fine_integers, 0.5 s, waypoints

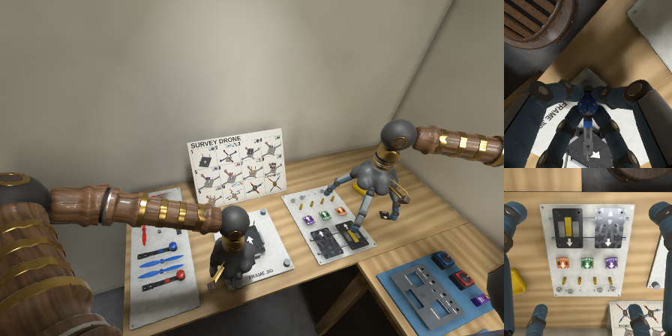R 475 -381 230, 0 0 -100, 71 71 0, 195, tips 0 -110 179, 109 0 179, 0 109 179, -109 0 179. L 447 73 66, -1 0 -100, 1 100 0, 22, tips 0 21 178, 21 0 178, 0 -21 178, -20 0 178. Base. Camera 116 170 852, 68 -28 -68, -33 -94 6
47481,-38132,23042,-12009,-29020,12,19540,0,-10964,17891,10939,1,17899,6,10944,17897,-10941,3,17898,44695,7282,6569,-176,-31320,-55,2180,0,2062,17799,2139,14,17822,3,-2078,17813,-2029,-4,17781,0,0,0

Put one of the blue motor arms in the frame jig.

47461,-38154,23050,-11995,-29057,-19,19540,0,-10956,17894,10935,1,17900,6,10935,17900,-10935,3,17900,44814,7413,4628,-549,-31381,-80,813,0,573,16969,-117,25,16522,16,261,16479,-127,-172,16679,30,30,-7
